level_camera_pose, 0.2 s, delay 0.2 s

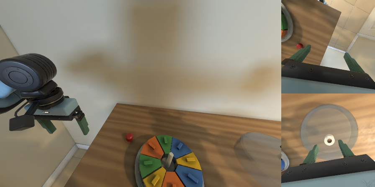R 558 341 175, 2 100 0, 99 -2 -16, 66. L -248 278 208, -1 100 1, -100 -1 4, 110. Base. Camera 477, 0 53 85, 100 0 0
R639585294502600500599498484066 L438569302499600501400499504110 B500500500

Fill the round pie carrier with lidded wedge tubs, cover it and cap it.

R641592293
